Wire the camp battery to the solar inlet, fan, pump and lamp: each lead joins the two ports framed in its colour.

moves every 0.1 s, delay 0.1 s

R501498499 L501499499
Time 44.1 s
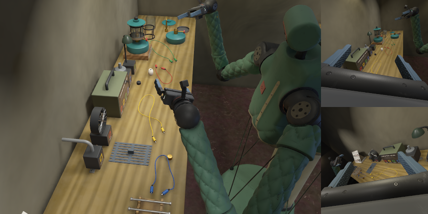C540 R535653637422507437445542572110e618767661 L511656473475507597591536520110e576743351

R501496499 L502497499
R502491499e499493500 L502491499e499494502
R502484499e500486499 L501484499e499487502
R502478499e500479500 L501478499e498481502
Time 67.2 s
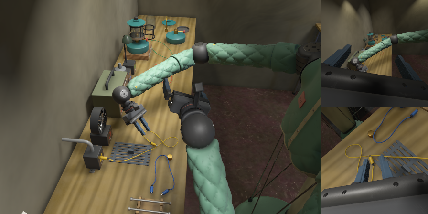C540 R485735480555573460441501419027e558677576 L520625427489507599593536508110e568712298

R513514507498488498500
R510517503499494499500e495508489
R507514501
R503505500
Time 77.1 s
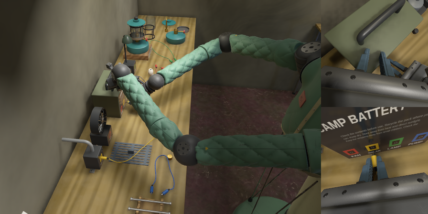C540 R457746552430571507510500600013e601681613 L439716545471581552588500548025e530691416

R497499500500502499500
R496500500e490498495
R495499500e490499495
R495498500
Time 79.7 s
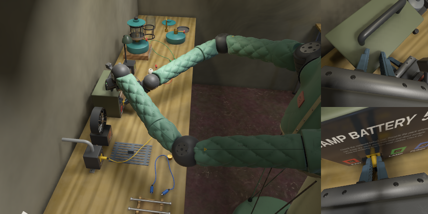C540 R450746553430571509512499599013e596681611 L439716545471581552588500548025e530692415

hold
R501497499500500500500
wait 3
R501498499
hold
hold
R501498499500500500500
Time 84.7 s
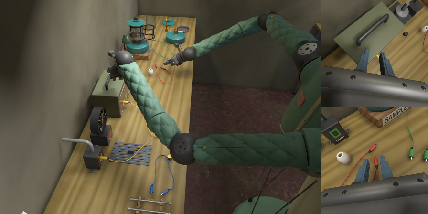C540 R510743656432557546556500583027e663657635 L444699545471581552588500548025e527686412

hold
hold
hold
hold
R496507502
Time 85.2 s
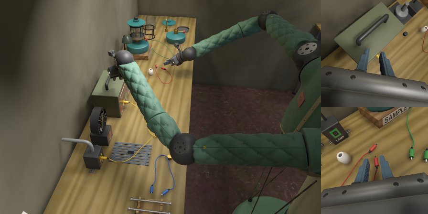C540 R510743656432557546556500583027e663657635 L444698544471581552588500548025e527686412

R491516505
R490520505
R492520504
R496516502 L501498498
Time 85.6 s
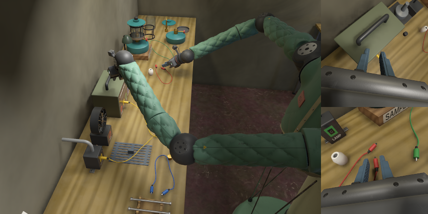C540 R506749658432557545556500583027e658661635 L444699544471581552588500548025e527686412

R499510500e491521496
R501504499e495521496
hold
hold
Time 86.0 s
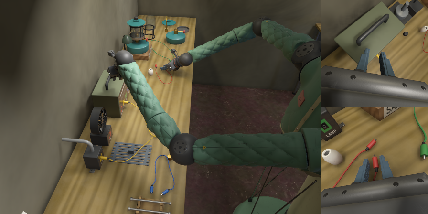C540 R505755659432558546556500583027e657666634 L444698544471581552588500548025e527686412

R500498499500500501474
hold
hold
hold
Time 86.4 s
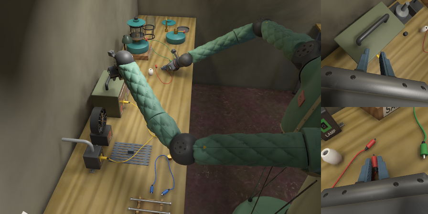C540 R505755659432557545556501583013e657666634 L444699544471581552588500548025e527686412

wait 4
R502497499
hold
hold
R501486499
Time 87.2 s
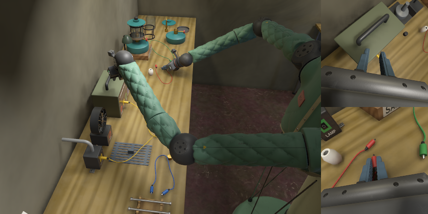C540 R505755659432557545556501583012e657666634 L444699544471581552588500548025e527686412

R501472498
R501463491500499499500
R501460482
R501470467499498498500
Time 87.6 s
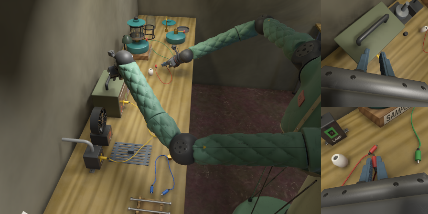C540 R505745658432557545555500583012e660662635 L444699544471581552588500548025e527686412

R500483453498497496500 L501498499
R500493445497497495500
R500497444496496495500
R500498443496495494500
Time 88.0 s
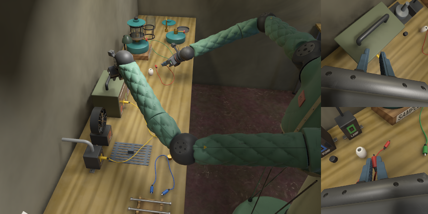C540 R505737640433562541552500585012e660660635 L444698544471581552588500548025e527686412

R500498443497495494500e482510498
R501498443497495495500
R501497444497495495500
R502497443498495495500
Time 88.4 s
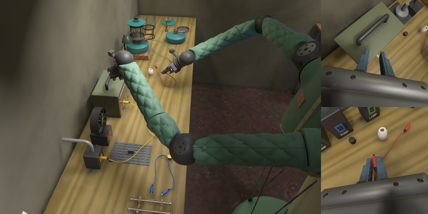C540 R505737615436569533546500589012e656662634 L444699544471581552588500548025e527686412

R502495444498495496500
R502494444498495497500
R503494445499495498500e478513495
R504494444500495499500e476513494
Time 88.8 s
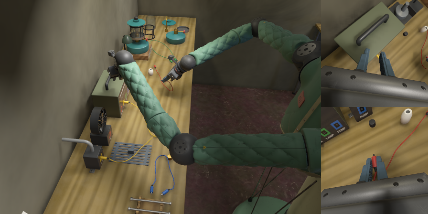C540 R506736591438574526539500592012e649667633 L444699544471581552588500548025e527686412

R505492445500495499500
R505492445500495500500
R505491446500495501500
R506491444500495501500
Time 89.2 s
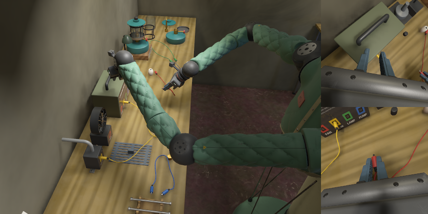C540 R507733567437575522532500595012e641672631 L444699544471581552588500548025e527686412

R505490445501495502500e472518489
R501490445501495504500e468519486
R495492446501495504500e465522483 L501499497
R483496452501495505500e462525479 L497503490500503500500
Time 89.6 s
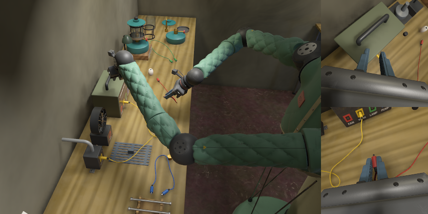C540 R509730543433572517525500597012e629680626 L444698544471581552588500548025e527686412

R469499462501495506500e462523478 L493509484500506500500
R458505481501495506500e470518481 L490518484500510499500
R451508499501495507500e480511487 L491524490499513499500
R450510511501495507500e485508490 L495526500499513500500
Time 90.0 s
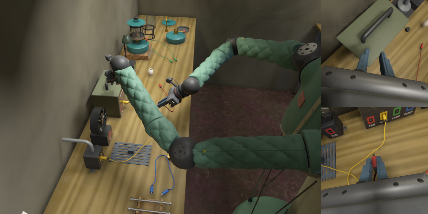C540 R496730527427567513518500598012e614689618 L441704539477581554592500540025e527688409

R450510517501496507500e486508490 L499524509499511500500
R452510519501497506500e486509489 L501518508499507500500
R453511517501497505500e483508488 L501513501500503500500
R459515512 L501509497
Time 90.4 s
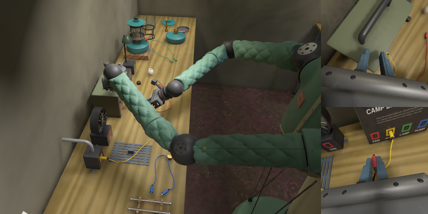C540 R473736533420560510512500599012e609692614 L439715541486582555597500525025e528688415

R464517509500499502500 L501507497
R473515506 L501509498
R481514505 L501513499
R491508503 L501514499
